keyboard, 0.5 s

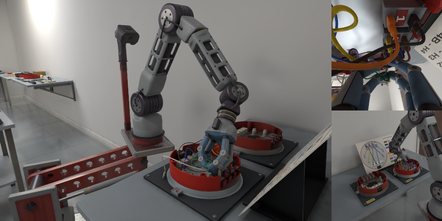R 124 335 573, -40 71 -58, 74 -13 -67, 0, tips 18 -7 145, 18 7 144, -18 10 147, -18 -5 145. Base. Camera 414, -1 27 96, 100 2 0

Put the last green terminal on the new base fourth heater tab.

> z24 thumb 0 -37 16 index 0 48 24 middle 0 14 16 ring 0 -13 14
